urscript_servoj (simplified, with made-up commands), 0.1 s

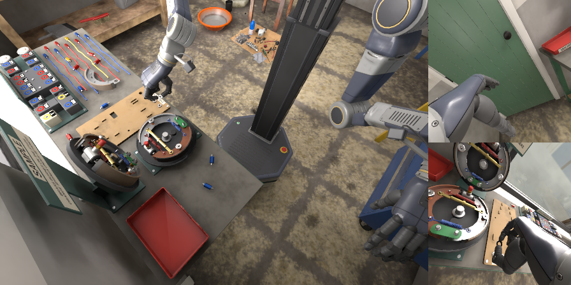R joints 81 63 -109 121 21 -78 74, 418 -292 86, 2 -2 -100, 91 -42 2, 5, tips 18 33 106, 18 60 108, 7 45 64, -10 42 58, -22 41 52. L joints 58 17 -12 113 39 -86 -32, 442 404 164, 29 0 -96, -96 0 -29, 96, tips 15 12 123, 21 -106 124, 4 -106 125, -13 -107 122, -28 -104 102. Torso joints 603. Base. Camera 700 138 640, -40 -27 -88, -59 81 2
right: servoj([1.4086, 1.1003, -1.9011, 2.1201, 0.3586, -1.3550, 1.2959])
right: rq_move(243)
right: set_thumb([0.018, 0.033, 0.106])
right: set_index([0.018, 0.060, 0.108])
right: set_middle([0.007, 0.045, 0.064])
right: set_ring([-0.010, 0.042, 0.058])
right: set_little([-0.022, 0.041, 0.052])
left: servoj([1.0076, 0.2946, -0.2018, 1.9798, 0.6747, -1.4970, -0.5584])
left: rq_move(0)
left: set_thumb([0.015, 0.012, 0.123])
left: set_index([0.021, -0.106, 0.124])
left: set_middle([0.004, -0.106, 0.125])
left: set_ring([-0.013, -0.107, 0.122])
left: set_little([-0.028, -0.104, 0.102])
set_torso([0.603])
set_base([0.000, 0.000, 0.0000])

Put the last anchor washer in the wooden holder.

right: servoj([1.5992, 1.2325, -1.9537, 2.0842, 0.5120, -1.0240, 1.0547])
right: rq_move(255)
right: set_thumb([0.018, 0.036, 0.105])
right: set_index([0.019, 0.056, 0.106])
right: set_ring([-0.010, 0.041, 0.058])
right: set_little([-0.021, 0.040, 0.053])
left: servoj([1.0059, 0.2972, -0.2029, 1.9790, 0.6725, -1.4974, -0.5561])
